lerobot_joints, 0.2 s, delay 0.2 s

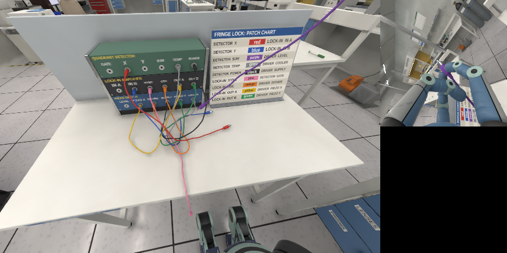R joints -30 -21 63 -98 95 -126, 309 -186 1466, 34 -94 -7, -2 6 -100, 19, tips 0 28 101, 11 5 145, -12 5 145. Torso joints 36. Base. Head -9 49. Camera 96 198 1276, 65 -10 -75, -15 -99 0
{"j1.pos": -29.6, "j2.pos": -21.4, "j3.pos": 62.9, "j4.pos": -97.7, "j5.pos": 95.2, "j6.pos": -125.8, "grip.pos": 14, "thumb_x.pos": 0.0, "thumb_y.pos": 28.2, "thumb_z.pos": 101.4, "index_x.pos": 10.5, "index_y.pos": 5.1, "index_z.pos": 144.6, "middle_x.pos": -12.0, "middle_y.pos": 5.1, "middle_z.pos": 145.0, "t1.pos": 36.4, "forward.pos": 0.0, "left.pos": 0.0, "turn_left.pos": 0.0, "pan.pos": -8.6, "tilt.pos": 48.8}

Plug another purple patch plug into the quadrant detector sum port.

{"j1.pos": -28.2, "j2.pos": -22.3, "j3.pos": 62.1, "j4.pos": -97.3, "j5.pos": 94.8, "j6.pos": -127.5, "grip.pos": 3, "thumb_x.pos": 0.0, "thumb_y.pos": 28.1, "thumb_z.pos": 101.5, "index_x.pos": -3.2, "index_y.pos": 4.0, "index_z.pos": 138.0, "middle_x.pos": 2.0, "middle_y.pos": 3.3, "middle_z.pos": 137.9, "t1.pos": 36.4, "forward.pos": 0.0, "left.pos": 0.1, "turn_left.pos": 0.0, "pan.pos": -8.8, "tilt.pos": 48.8}
